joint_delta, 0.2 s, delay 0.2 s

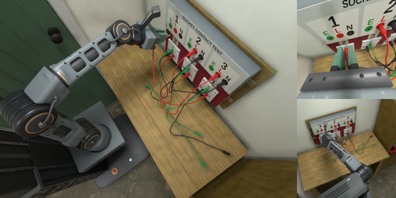R joints -17 -4 102 -43 31 -130, 562 85 1088, 86 -10 -50, -12 -99 0, 12. Torso joints 315. Base. Camera 294 -270 1541, 15 33 -93, 82 -56 -7

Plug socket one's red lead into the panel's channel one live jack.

R510548473534447450489 B500500500
